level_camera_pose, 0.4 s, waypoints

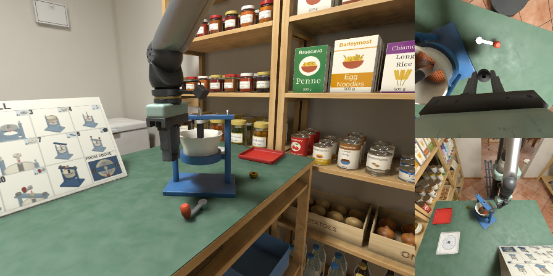R -89 155 510, 1 100 -1, -36 0 -93, 29. Base. Camera 292, 0 22 97, 100 2 0
R478539378501600499464500407029 B500500500

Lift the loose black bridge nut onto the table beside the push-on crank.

R471560372500600500416500446000 B499500500
